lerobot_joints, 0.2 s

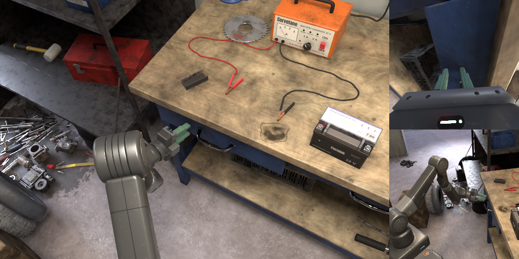R joints -86 67 87 -120 60 67, 244 667 36, 79 55 -26, 21 15 97, 28. Torso joints 319. Camera 215 -21 1026, 5 57 -82, 97 -23 -10
{"j1.pos": -85.8, "j2.pos": 67.2, "j3.pos": 86.7, "j4.pos": -119.8, "j5.pos": 60.0, "j6.pos": 66.6, "grip.pos": 26, "t1.pos": 319.0}

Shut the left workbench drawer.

{"j1.pos": -84.0, "j2.pos": 68.3, "j3.pos": 82.9, "j4.pos": -120.3, "j5.pos": 57.9, "j6.pos": 64.4, "grip.pos": 26, "t1.pos": 319.0}
